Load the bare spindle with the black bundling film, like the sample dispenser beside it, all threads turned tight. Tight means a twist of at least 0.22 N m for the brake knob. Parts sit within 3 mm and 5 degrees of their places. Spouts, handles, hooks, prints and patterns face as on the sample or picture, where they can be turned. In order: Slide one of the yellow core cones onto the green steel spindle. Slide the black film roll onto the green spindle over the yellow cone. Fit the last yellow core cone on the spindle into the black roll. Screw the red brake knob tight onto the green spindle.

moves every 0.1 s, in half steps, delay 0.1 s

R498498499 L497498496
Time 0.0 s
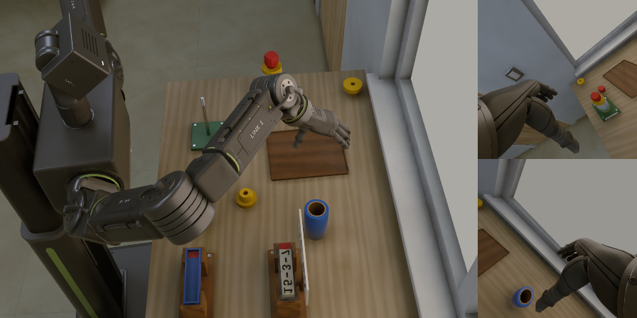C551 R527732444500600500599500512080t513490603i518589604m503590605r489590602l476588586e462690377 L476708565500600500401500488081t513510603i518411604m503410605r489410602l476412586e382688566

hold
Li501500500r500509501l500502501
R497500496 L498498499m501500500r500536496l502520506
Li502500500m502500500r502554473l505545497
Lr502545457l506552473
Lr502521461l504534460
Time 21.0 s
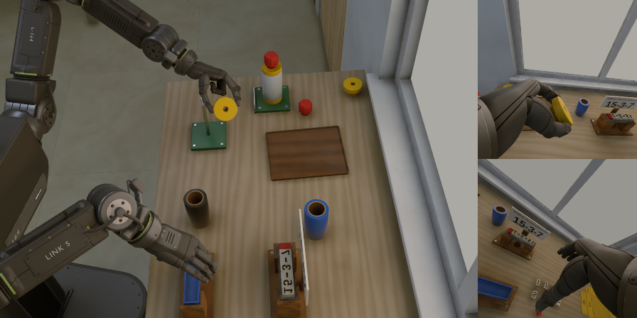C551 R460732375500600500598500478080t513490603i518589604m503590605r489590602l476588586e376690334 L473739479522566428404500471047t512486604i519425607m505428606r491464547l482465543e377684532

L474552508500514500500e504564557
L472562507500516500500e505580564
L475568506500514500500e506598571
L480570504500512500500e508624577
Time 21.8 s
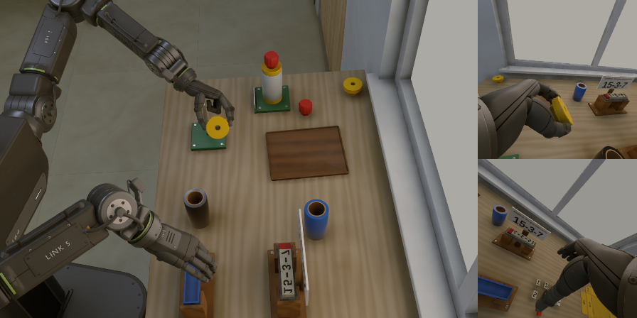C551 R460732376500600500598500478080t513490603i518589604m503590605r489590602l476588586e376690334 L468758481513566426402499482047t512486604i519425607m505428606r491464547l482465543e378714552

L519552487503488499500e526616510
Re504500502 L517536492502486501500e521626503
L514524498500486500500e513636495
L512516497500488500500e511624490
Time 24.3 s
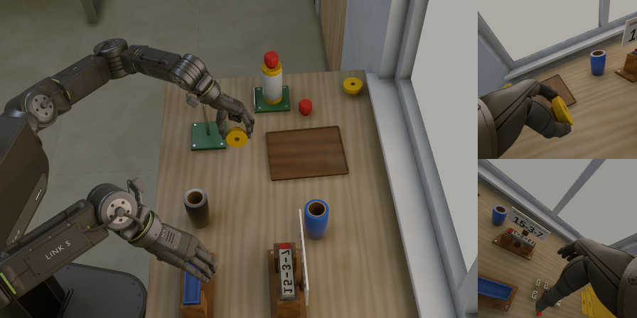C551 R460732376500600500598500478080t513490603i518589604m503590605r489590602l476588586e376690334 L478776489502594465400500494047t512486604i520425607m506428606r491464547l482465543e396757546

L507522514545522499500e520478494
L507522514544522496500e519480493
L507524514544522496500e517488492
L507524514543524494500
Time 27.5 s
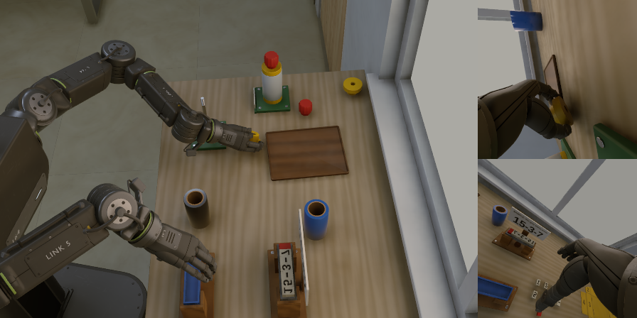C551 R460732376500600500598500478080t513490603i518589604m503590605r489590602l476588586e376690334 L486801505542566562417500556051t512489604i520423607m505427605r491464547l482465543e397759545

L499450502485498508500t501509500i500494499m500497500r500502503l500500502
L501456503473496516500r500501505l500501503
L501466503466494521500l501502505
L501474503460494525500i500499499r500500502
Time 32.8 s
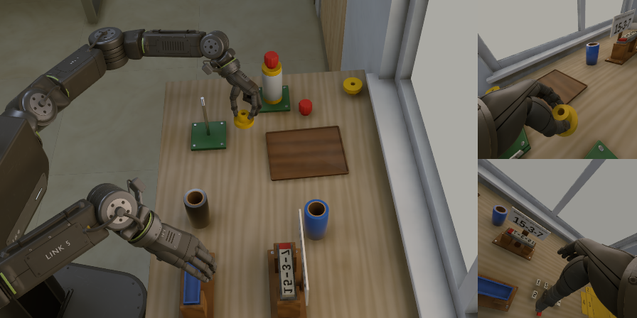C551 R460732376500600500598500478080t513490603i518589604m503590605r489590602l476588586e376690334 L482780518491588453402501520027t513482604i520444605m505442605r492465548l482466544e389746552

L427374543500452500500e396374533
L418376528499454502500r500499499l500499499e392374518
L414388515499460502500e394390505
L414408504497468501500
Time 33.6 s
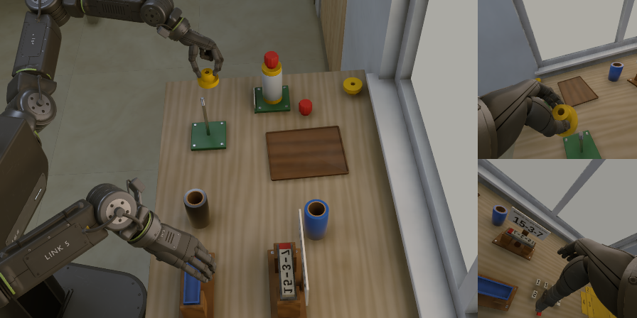C551 R460732375500600500598500478080t513490603i518589604m503590605r489590602l476588586e376690334 L461753524508588453401501484027t513482604i520444605m505442605r492464547l482465542e361717555

L496502498500500500500
L496500498
hold
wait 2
L490506484
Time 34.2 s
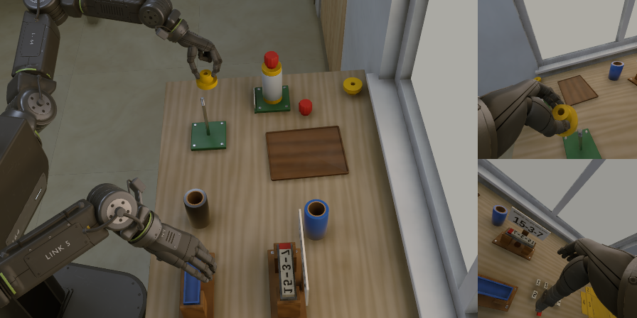C551 R460732376500600500598500478080t513490603i518589604m503590605r489590602l476588586e376690334 L461754524508588453401500483027t513482604i520444605m505442605r492464547l482465542e360716555

L481514469503500499500
L475522460504500497500
L475526460
L481528469t500477494
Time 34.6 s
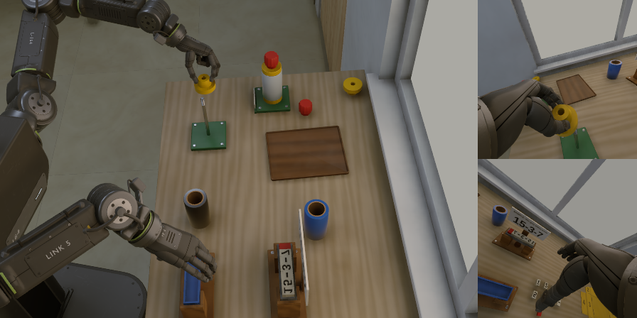C551 R460732376500600500598500478080t513490603i518589604m503590605r489590602l476588586e376690334 L459756520509588454401501483027t513482604i520444605m505442605r492464547l482465542e359714554

L489528482
L495528491
L497532496
L496544498
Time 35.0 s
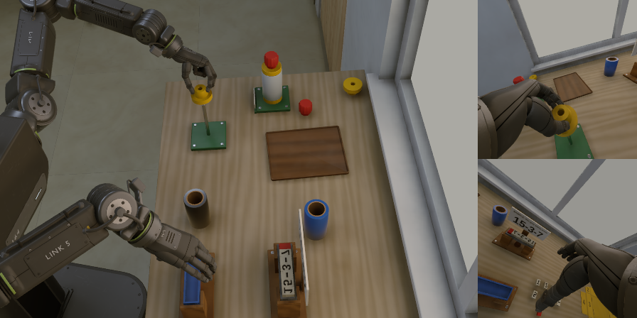C551 R460732376500600500598500478080t513490603i518589604m503590605r489590602l476588586e376690334 L457761516509588454401502483027t512482605i519444605m505442605r492464547l482465542e358713554

L496560498
L498580499
L498596499
L498608499
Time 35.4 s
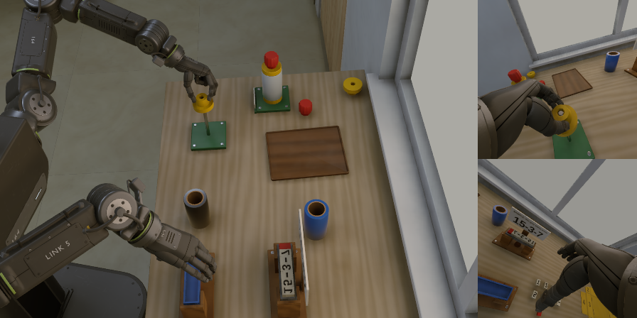C551 R460732376500600500598500478080t513490603i518589604m503590605r489590602l476588586e376690334 L457770516509588454401502483027t511482605i520444605m505442605r492464547l482465542e360714554

L496610498t503477493
L496602498
L496590498
L496570498
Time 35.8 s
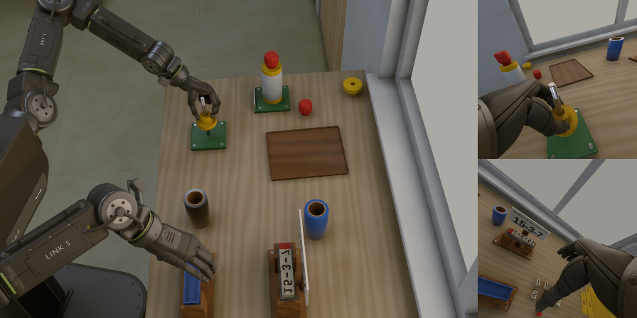C551 R460732376500600500598500478080t513490603i518589604m503590605r489590602l476588586e376690334 L457788516509588454401502483027t512482605i520444605m505442605r492464547l482465542e366718555

L496550500
L496528500
L498510499
hold
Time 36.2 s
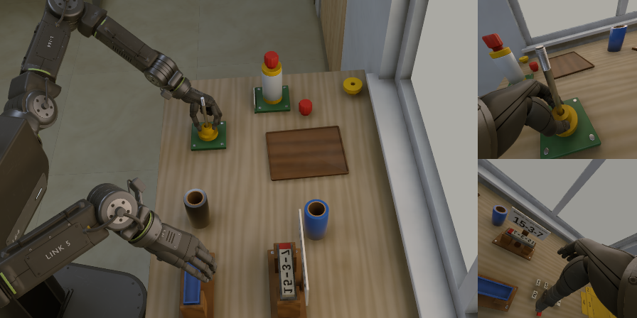C551 R460732376500600500598500478080t513490603i518589604m503590605r489590602l476588586e376690334 L457798516509588454401502483027t512482605i520444605m505442605r492464547l482465542e369722556

hold
L498500499
hold
Lt500488497i499506498m500506498
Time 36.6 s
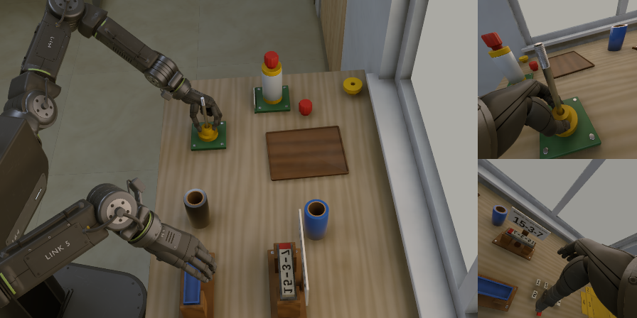C551 R460732376500600500598500478080t513490603i518589604m503590605r489590602l476588586e376690334 L457798516509588454401502483027t513482605i520444605m505442605r492464547l482465542e369722556

L498498499t499500500i500501500m500500501
L498490499t500501500i500499500m500499500
L498476499t500501500i500498500m500498500
L498454499t500501500i500498500m500498499
L497428496t500502500i500497500m500497500
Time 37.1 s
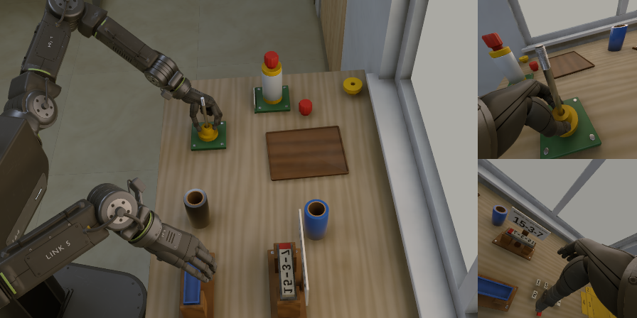C551 R460732376500600500598500478080t513490603i518589604m503590605r489590602l476588586e376690334 L457797516509588454401502483031t513484605i520442606m505440606r492464547l482465542e369722556

L496402498t500507500i500491500m500492500r500500501l500501503
L497380496t500511500i500486500m500487500r500501505
L497372483504508500500t500515500i500483500m500484500l501502505
L495376458508520502500t500517500i500482500m500482500r500501503l500501502
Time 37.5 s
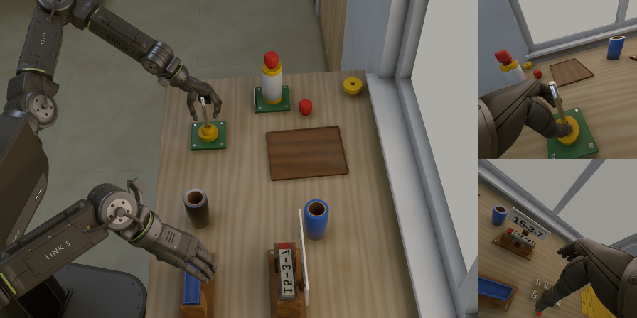C551 R460732376500600500598500478080t513490603i518589604m503590605r489590602l476588586e376690334 L457783517510588454401502483045t513490605i520433606m505432605r492465549l481466545e364715554

L495394431514532502500t500513499i500488500m500487500r500500502l500500501
L495422407517538501500i500492499r500500502l500500501
L496448395520542500500
L495470387521544499500r500500502
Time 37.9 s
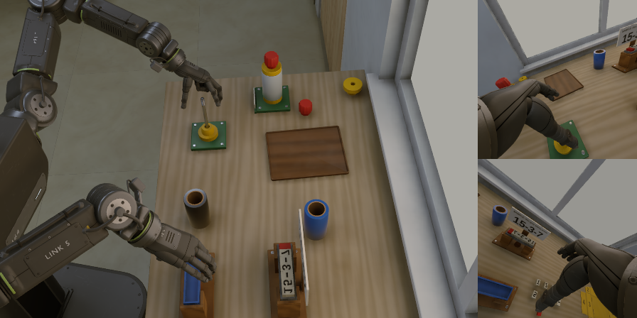C551 R460732376500600500598500478080t513490603i518589604m503590605r489590602l476588586e376690334 L456765508503591460400501497079t513507604i520416606m505415606r492466553l482467547e363714554

L495482392519544498500l500500501e583578506
L495492403517540497500l500500501e594624502
L494496413515536496500r500501501l500500501e611686484
L494496413513536495500l501500501e623696458
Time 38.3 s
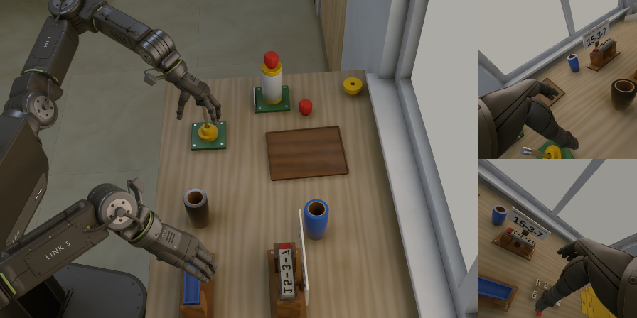C551 R460732376500600500598500478080t513490603i518589604m503590605r489590602l476588586e376690334 L456762491494596471402501522081t513507604i520414605m505414605r492466555l482467548e376726555

L495496407516538494500e624654439
L494496395519542493500l501500501e615584433
L493498388519544491500l500500501e603528436
L491504388518546489500e591502439
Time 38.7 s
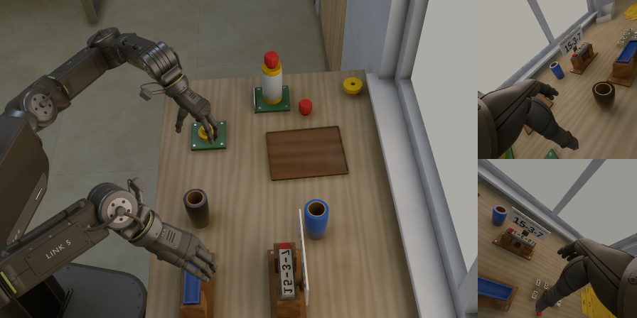C551 R460732376500600500598500478080t513490603i518589604m503590605r489590602l476588586e376690334 L455762477492598481409501541081t513508604i520414605m505414605r492467555l482467549e395752548

L490510389517544488500e581492441
L490526389515544487500e570488444
L492542395515542487500e561482449
L491558414511536490500e542484462
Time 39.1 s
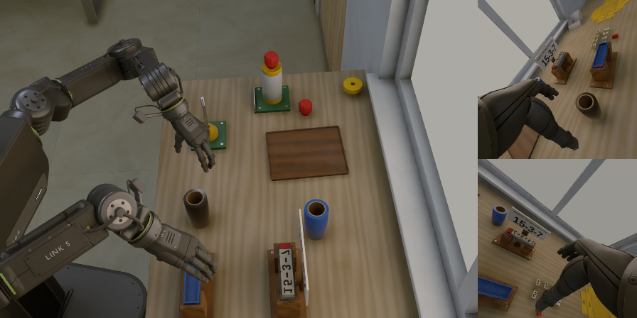C551 R460732375500600500598500478080t513490603i518589604m503590605r489590602l476588586e376690334 L454763459495600493422500563081t513508604i520414605m505414605r492467555l482467550e409752538

L493566439509528491500e524488478
L496560467e508492493
L495546487502508496500e499494502
L497528496
